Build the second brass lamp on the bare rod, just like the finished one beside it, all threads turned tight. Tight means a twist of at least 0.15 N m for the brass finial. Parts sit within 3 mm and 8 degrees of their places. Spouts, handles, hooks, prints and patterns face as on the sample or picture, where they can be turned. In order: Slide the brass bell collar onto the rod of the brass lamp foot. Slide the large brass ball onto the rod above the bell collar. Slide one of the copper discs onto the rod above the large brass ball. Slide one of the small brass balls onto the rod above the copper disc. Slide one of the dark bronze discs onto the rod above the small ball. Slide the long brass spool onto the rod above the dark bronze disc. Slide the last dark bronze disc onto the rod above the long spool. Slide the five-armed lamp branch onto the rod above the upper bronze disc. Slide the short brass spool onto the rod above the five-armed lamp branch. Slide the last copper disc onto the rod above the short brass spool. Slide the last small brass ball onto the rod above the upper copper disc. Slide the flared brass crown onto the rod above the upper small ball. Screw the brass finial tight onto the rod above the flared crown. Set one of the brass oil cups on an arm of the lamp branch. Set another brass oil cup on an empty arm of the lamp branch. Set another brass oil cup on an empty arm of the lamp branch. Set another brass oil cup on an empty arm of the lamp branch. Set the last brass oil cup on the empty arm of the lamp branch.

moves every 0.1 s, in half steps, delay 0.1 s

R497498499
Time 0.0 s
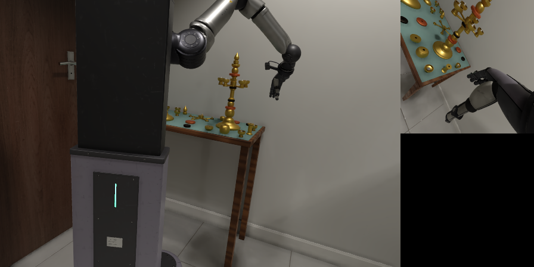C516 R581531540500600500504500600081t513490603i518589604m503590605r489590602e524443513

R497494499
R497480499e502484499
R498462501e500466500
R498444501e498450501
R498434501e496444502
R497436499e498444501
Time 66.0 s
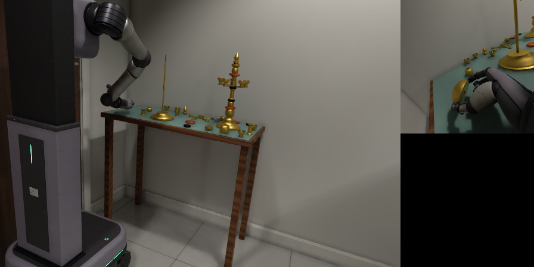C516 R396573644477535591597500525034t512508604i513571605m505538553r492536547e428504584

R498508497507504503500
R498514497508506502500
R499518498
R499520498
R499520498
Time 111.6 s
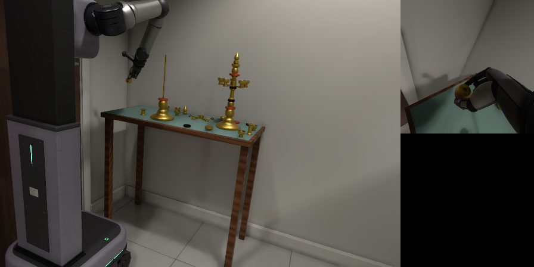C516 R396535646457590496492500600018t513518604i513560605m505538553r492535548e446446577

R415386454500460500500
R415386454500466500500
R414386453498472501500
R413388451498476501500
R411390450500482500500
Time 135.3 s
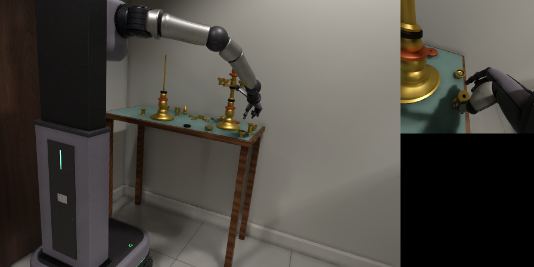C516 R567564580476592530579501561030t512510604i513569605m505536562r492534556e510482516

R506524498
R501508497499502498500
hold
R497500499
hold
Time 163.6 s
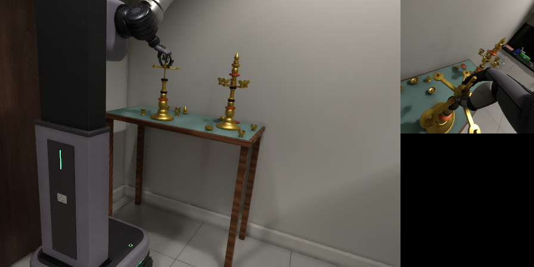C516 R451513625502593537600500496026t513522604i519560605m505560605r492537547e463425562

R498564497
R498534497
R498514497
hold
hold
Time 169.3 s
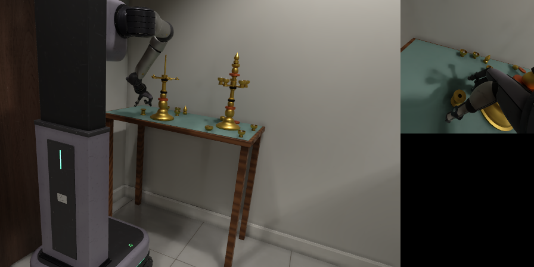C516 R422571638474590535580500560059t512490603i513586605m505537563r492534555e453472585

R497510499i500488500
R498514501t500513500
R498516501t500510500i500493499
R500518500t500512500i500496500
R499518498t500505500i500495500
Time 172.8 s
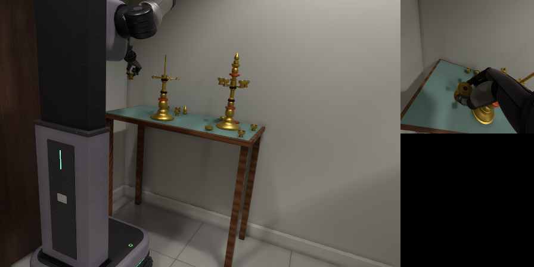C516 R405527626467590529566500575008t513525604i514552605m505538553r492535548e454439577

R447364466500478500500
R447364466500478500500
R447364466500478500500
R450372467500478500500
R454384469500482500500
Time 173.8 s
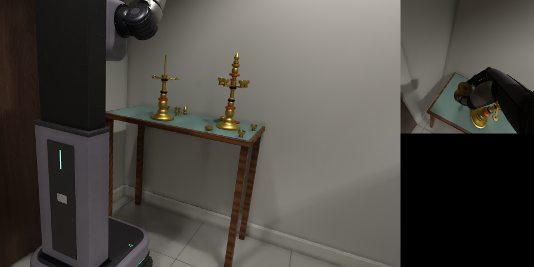C516 R388484615462590521547500588008t513525604i514552605m505538553r492536547e458418556

hold
hold
B501499500
B504494500
B509484500
B516473500
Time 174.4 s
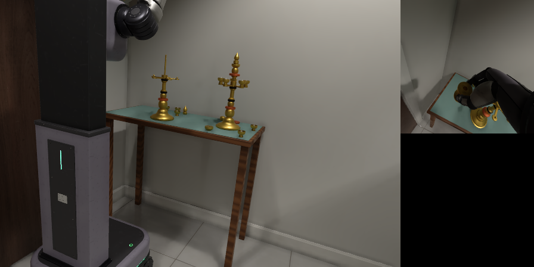C516 R388484615462590521547500588008t513525604i514552605m505538553r492536547e459417556

B522463499
R511500502 B527456499
B530450500
B532447500
B533446499
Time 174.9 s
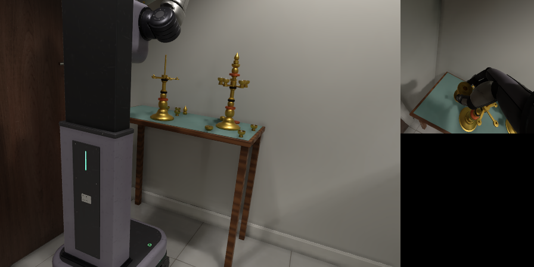C516 R412484619461590521547500588008t513525604i514552605m505538553r492536547e482417559

B532448499
B529452500
B525459500
B520467499
B514477499
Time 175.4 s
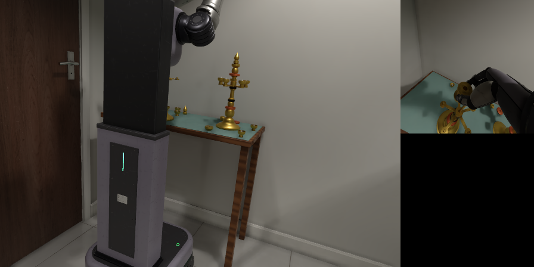C516 R445484624461590521547500588008t513525604i514552605m505538553r492536547e514417564

B507487500
hold
hold
hold
hold
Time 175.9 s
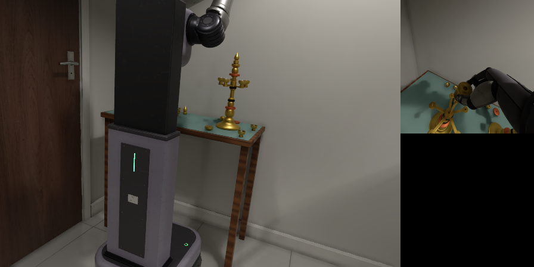C516 R451484625461590521547500588008t513525604i514552605m505538553r492536547e521417565

hold
hold
Rt503516495
hold
hold
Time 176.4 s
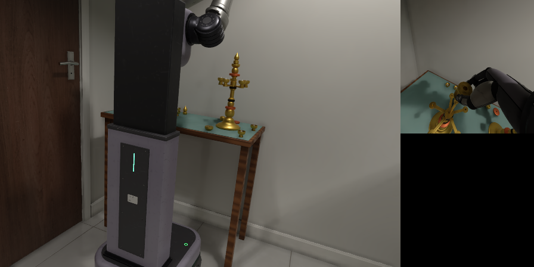C516 R452484625461590521547500588008t514525604i514552605m505538553r492536547e521417565

hold
hold
hold
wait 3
R503516500
R504532502499500498500
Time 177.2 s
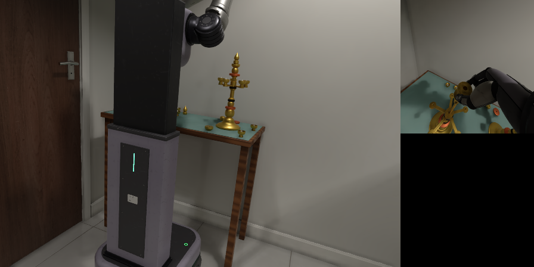C516 R452484625461590521547500588008t514525604i514552605m505538553r492536547e521417565

R503542500
R503542500
R500536500
R500532500
R499540498
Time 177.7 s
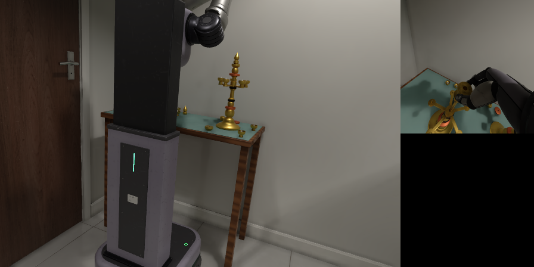C516 R452492625462590520547500588008t514525604i514552605m505538553r492536547e520419567

R499552498
R499570498
R499588498
R499600498
R499604498t501512496i501488496
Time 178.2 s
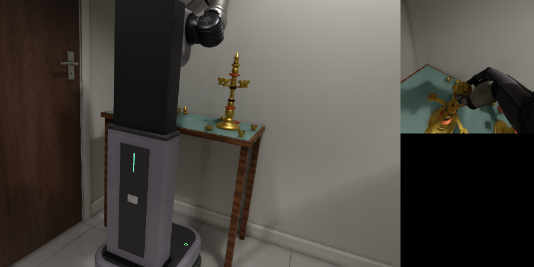C516 R452505625462590520547500588008t514525604i514552605m505538553r492536547e517422572

R499586498t500504499i500496499
R499560498t500499500i500501500
R499534498t500498500i501502500
Rt500497500i500503500
Rt500496500i500504500
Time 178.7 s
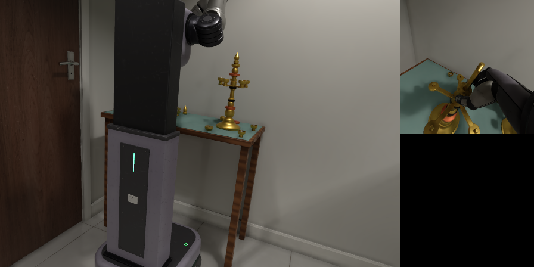C516 R452519625462590520547500588011t514522604i514555605m505538553r492536547e512430580

Rt500491500i500510500m500499504r500499504
Rt499493500i499509500m500500505
Rt499495500m500500505r500499505
Rm500500505r500499505
R507498500t499495500i500504500m500500504
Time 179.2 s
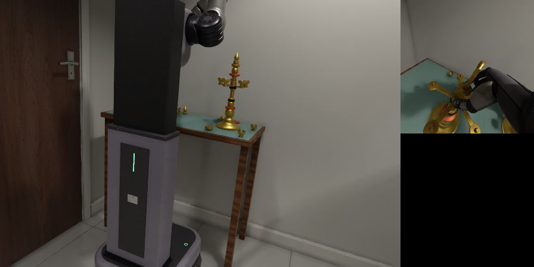C516 R452519625462590520547500588024t513514604i513565605m505537558r492534552e512430581

R527494501501496502500t499487500i500512500m500499504
R555492505502490503500t500484500i500516500r500500501
R589494519503484508500t500488500i500512500m500500501
R614494530504480509500
R628484537504482509500
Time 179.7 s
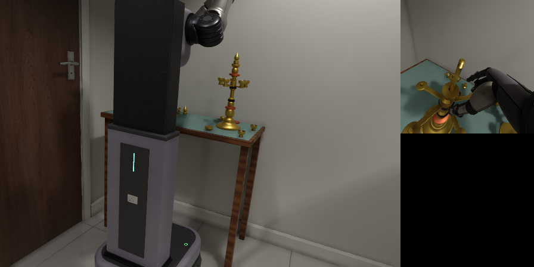C516 R461518627459589519542500591047t513499605i513581606m505536562r492534555e519429578

R635470535503486508500
R634456531503490508500
R632446528
R630442526502496506500
R631440523503498505500
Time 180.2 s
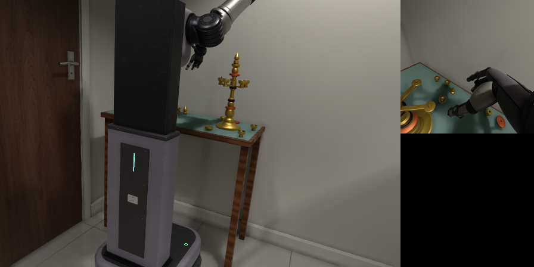C516 R488511633452586517534500594049t513497604i513581605m505537562r492534555e541428564

R631442520503498505500
R635444518
R635448515501500504500
R638454513501500504500
R641464509502500506500
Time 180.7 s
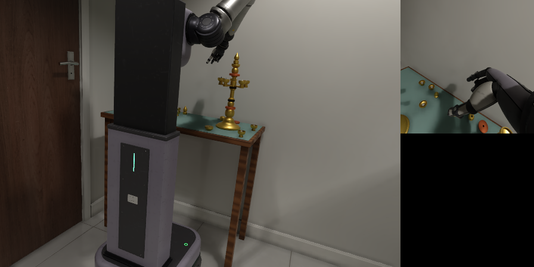C516 R515500637449584518533500594049t513498604i513581605m505537562r492534555e544420550

R643476505
R644494500503498505500e528520495
R642514493502498503500e542534500
R636540488502498506500e557552504
R625564483501498504500
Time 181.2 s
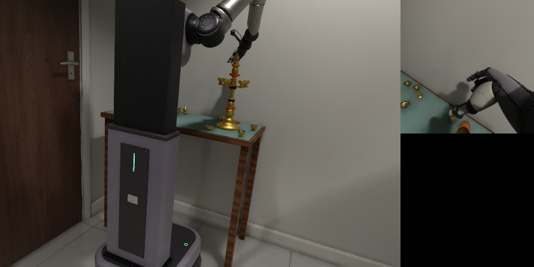C516 R544498638446582519532500595049t513498604i513581605m505537562r492534555e547421547

R613586477501496504500
R598600473501496504500
R587612471502496503500
R574620470502496503500
R564628470502496503500
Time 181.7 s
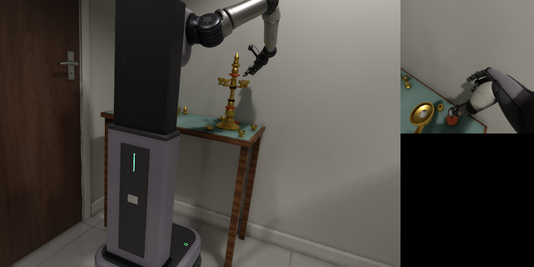C516 R565516634442580518530500596049t513498604i513581605m505537562r492534555e560437548

R554632469501496504500
R548636471502498506500
R538638474
R528640478503500505500
R516642484502500506500
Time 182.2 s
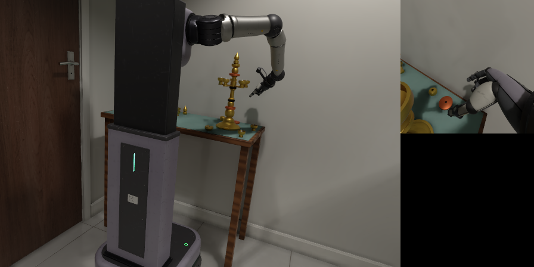C516 R576543628439577517527500596049t513498604i513581605m505537562r492534555e568459551

R498638494502504506500
R475626510503508508500
R447602532503512508500e474586536
R425576550503516508500
R414556562503518508500
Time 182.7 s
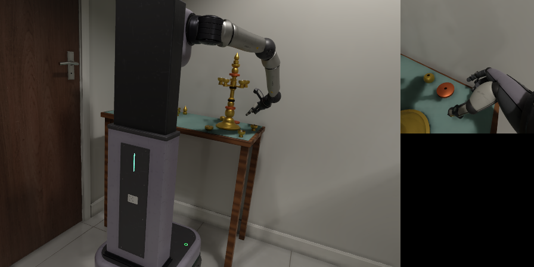C516 R573568630435573521531500595049t513498604i513581605m505537562r492534555e567482557

R418546560502516506500
R439544545501512504500
R462540526501508502500
R480528514
R491514504
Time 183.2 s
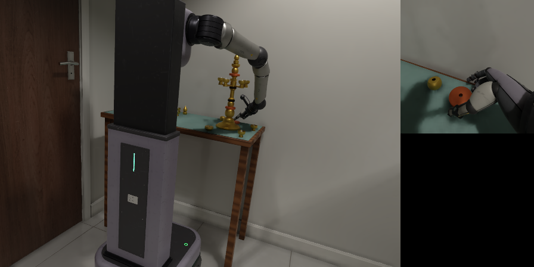C516 R560578640435571527539500592049t513498604i513581605m505537562r492534555e561491562

hold
hold
hold
R497508500t500501500
R496518501t500506501i500495501m500500499
R494524502t500503500i500497500m500500501
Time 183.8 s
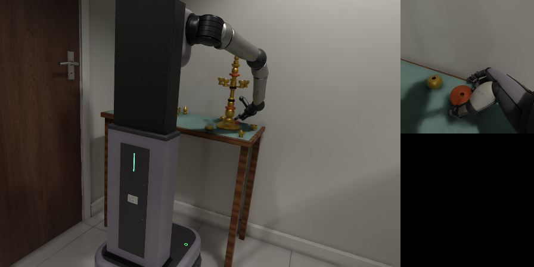C516 R560579640435571528540500592049t513498605i513581605m505537562r492534555e560493563

R497522502t500510500i500490500m500500501
R496514501t500509499i500491499
Rt500510500i500491500
R497504500500500500500t499500500i499500500m500500499
Rt499505500i500494500m500500498r500500499
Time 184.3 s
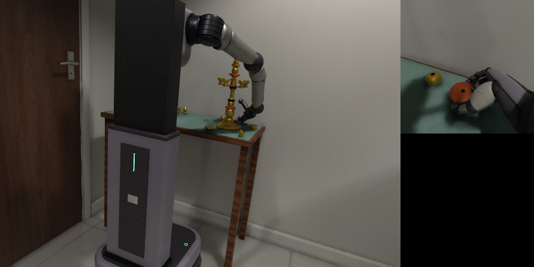C516 R559583641435571528540500592035t514507605i513572605m505537563r492534555e558497564

Rt500511499i501488499m500500497r500500497
Rt500514499i501486499m500500497
Rt499517498i501484498m500500497
R496502498t499517498i501483498m500500497r500500498
Rr500500498
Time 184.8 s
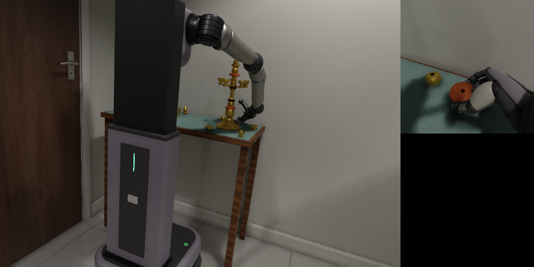C516 R559583641435570529540500592033t514508605i514571605m505537559r492534552e558498564

Rm500500497r500500498
R500498497
R513480491500496500500i500483498m500500498r500500498
R531456481500492500500m500500498
R554424469500486500500
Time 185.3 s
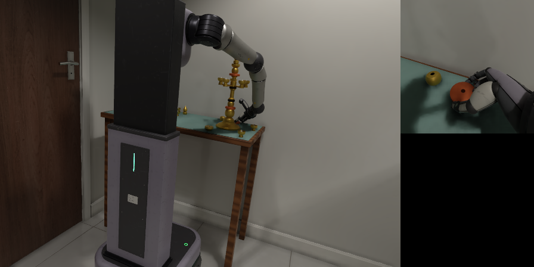C516 R560582640435571527539500592033t513509605i513570605m505537555r492534549e558497564

R572402460500482500500t502516498m500501498r500501499
R572382457500480500500
R560370460500482500500
R535358473500486500500r500501499
R508352487
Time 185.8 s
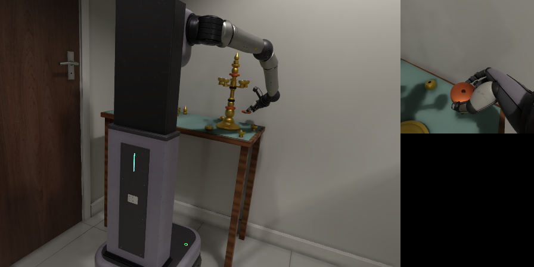C516 R573562633432571520528500596033t512508604i512570605m505538553r492535548e565483559

R478350500e511372468
R458352513500500500500
R442356518500502500500
R434360524
R426364527
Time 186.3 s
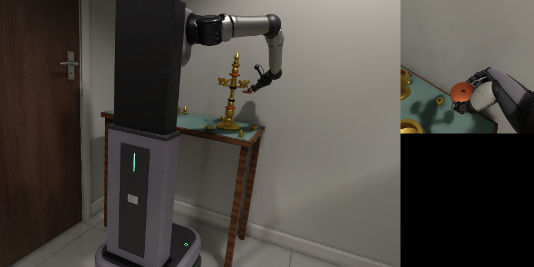C516 R568533634432571519527500596033t512508604i512570605m505538553r492536547e567459553

R419368527
R411374523
R402380517
R393390507500498500500
R382400495
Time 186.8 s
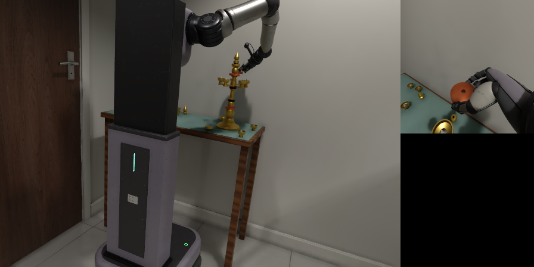C516 R551508639432571519527500596033t512509604i512570605m505538553r492536547e561439549

R374416481e454428466
R366430469e459436458
R363446457e468450454
R360456447e477462450
R360466439e487476450
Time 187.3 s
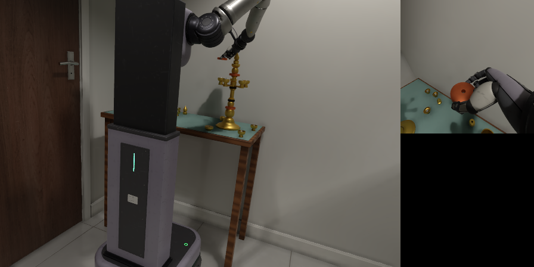C516 R526493635432571519527500596033t512509604i512570605m505538553r492536547e553425542

R362472435500500500500
R370476437
R381478442500500500500
R404482453
R427484466
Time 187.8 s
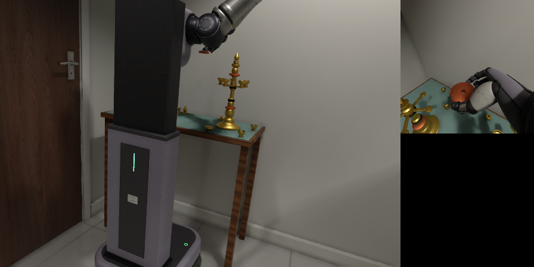C516 R500488623432571519527500596033t513508604i512570605m505538553r492536547e552422533

R455488478
R478492489500500500500
hold
hold
hold
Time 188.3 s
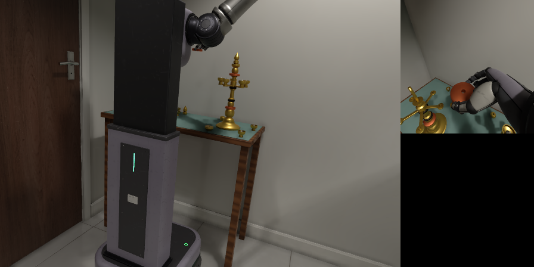C516 R493486619432571519527500596033t513509604i512570605m505538553r492536547e552421532

hold
hold
R496498501
R494500502
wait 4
B499504500
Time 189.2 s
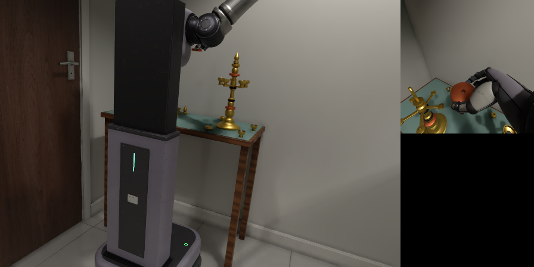C516 R493487619432571519527500596033t513509604i512570605m505538553r492536547e552422533

B496514500
B492528500
B489541500
B486551500
B485555500
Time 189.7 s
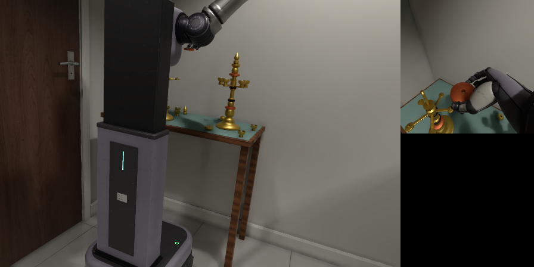C516 R479487621432571519527500596033t513509604i512570605m505538553r492536547e541422535

B485554500
B487548500
B489537500
R504498499 B493524500
B497510500
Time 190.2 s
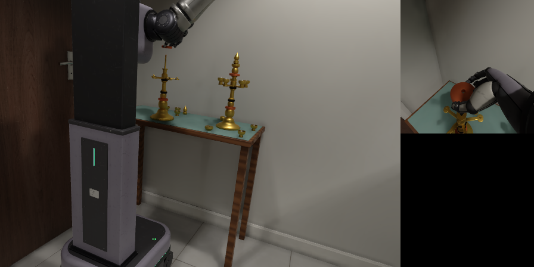C516 R451487625432571519527500596033t513509604i512570605m505538553r492536547e513422538

hold
hold
hold
hold
hold
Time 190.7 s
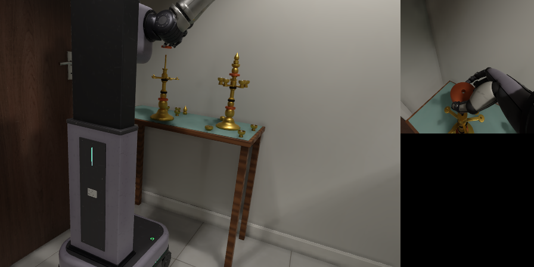C516 R452487624432571519527500596033t513509604i512570605m505538553r492536547e511422538

hold
hold
hold
hold
hold
hold
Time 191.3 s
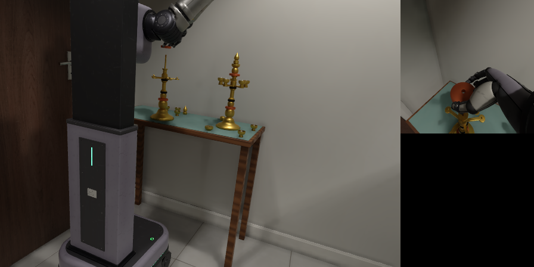C516 R452487625432571519527500596033t513509604i512570605m505538553r492536547e510422538

hold
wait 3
R498504501500494500500
R501512502499490498500
R501518502499486498500
R501522502500484497500
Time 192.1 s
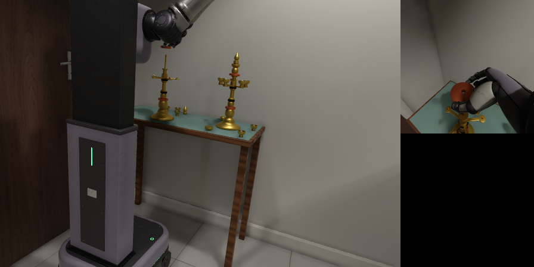C516 R452487625432571518525500597033t513508604i512570605m505538553r492536547e511422538

R500522503500484497500
R501524502499486498500
R501524502
R498526501500496500500
R498526501
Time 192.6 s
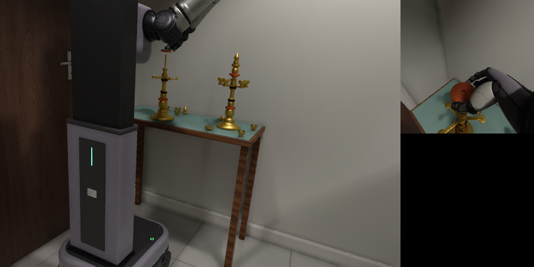C516 R452492625431572510515500599033t513509604i512570605m505538553r492536547e512424542

R497528500
R497542500
R497560500
R497574500
R497580500t502513499i502487499
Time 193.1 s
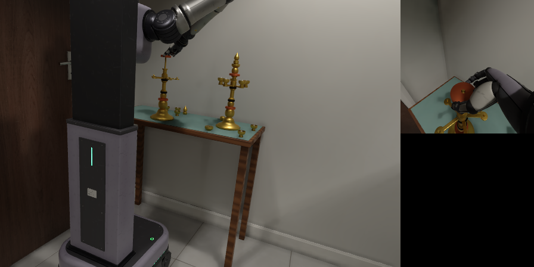C516 R452500625431572510515500599033t513509604i512570605m505538553r492536547e519433546

R497568500t500504500i500496500
R497550500t500499500i500501500
R497528500t500498500i500502500
Rt500497500i500503500
Rt500496500i500504500
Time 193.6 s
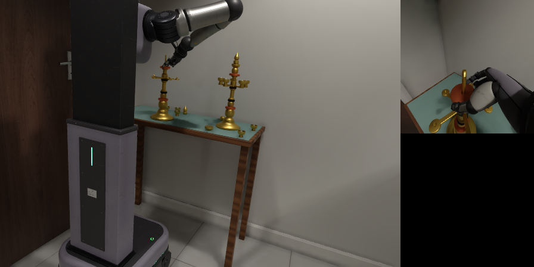C516 R452512625431572511515500599036t513507605i512572605m505538553r492536547e525447550

Rt500495500i500505500m500499504r500499504
Ri500503500m500500505r500498505
Rm500500505r500498505
R500498500m500500505r500499504
R515488497499508498500m500499504r500500503
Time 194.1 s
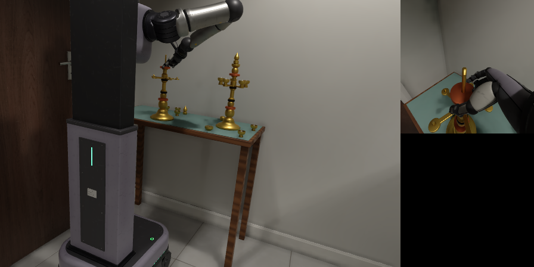C516 R452513625431572511515500599043t513501605i512577605m505538557r492534552e526448550

R530478494498518497500m500499503
R548470491499530496500
R558468491498540494500m500500501r500500501e506484442
R567468495498546494500
R569470498497548492500t500504500i501496500
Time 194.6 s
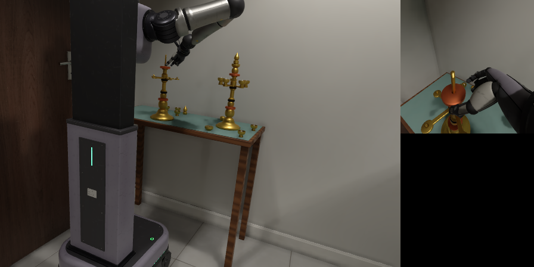C516 R459509624434573519528500596043t513501604i512577605m505536562r492534555e526445543

R576474503497548492500t500505500
R582476509494548492500i500495500
R590480517494550492500t500501500i500499500
R599484523494550492500t500504500i500495500
R608494532494550492500t500502500i500499500e498492497
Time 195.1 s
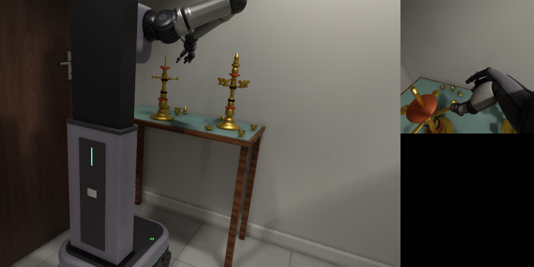C516 R475504626447576537558500581037t513505604i513572605m505537562r492534555e526442535

R615502539494550492500t500504500i500495500e497496510
R619516544493550493500t500501500i500501500e497498527
R620528550491550494500t500499500e494498543
R615544553491548494500t500499500
R612560556491550494500
